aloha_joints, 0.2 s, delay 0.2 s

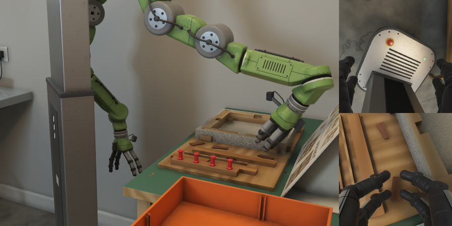R joints 49 27 31 22 66 -143 -15, 376 -479 883, -21 49 -85, 92 39 0, 14, tips 18 -15 147, 18 15 147, -18 15 147, -18 -15 147. L joints -2 -23 -8 71 27 -42 116, 138 153 571, 6 -17 -98, 43 -89 18, 126, tips 18 74 147, 18 -74 147, -18 -74 147, -18 74 147. Torso joints 807. Base. Camera -395 -1419 1308, 41 87 -28, 91 -42 2
[-0.042, -0.409, -0.140, 1.235, 0.473, -0.740, 2.031, 1.00, 0.018, 0.074, 0.147, 0.018, -0.074, 0.147, -0.018, -0.074, 0.147, -0.018, 0.074, 0.147, 0.858, 0.467, 0.547, 0.385, 1.157, -2.502, -0.258, 0.11, 0.018, -0.015, 0.147, 0.018, 0.015, 0.147, -0.018, 0.015, 0.147, -0.018, -0.015, 0.147, 0.807, 0.000, 0.000, 0.000]

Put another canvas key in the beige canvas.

[-0.043, -0.409, -0.140, 1.235, 0.473, -0.740, 2.032, 1.00, 0.018, 0.074, 0.147, 0.018, -0.074, 0.147, -0.018, -0.074, 0.147, -0.018, 0.074, 0.147, 0.864, 0.536, 0.400, 0.410, 1.092, -2.401, -0.336, 0.11, 0.018, -0.015, 0.147, 0.018, 0.015, 0.147, -0.018, 0.015, 0.147, -0.018, -0.015, 0.147, 0.807, 0.000, 0.000, 0.000]
